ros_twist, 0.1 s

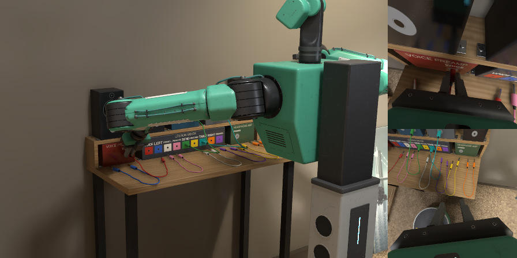R 433 -332 282, 44 16 -88, 34 -94 0, 37. L 765 295 49, 63 1 -77, 0 -100 -1, 12. Base. Camera -1108 1249 632, 80 -55 -22, -56 -83 1

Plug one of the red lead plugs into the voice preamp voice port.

right_twist: {linear: {x: 0.000, y: 0.000, z: 0.000}, angular: {x: 0.00, y: 0.00, z: 0.00}}
right_gripper: {position: 0.037}
left_twist: {linear: {x: 0.000, y: 0.000, z: 0.000}, angular: {x: 0.00, y: 0.00, z: 0.00}}
left_gripper: {position: 0.034}
cmd_vel: {linear: {x: 0.000, y: 0.000}, angular: {z: 0.00}}
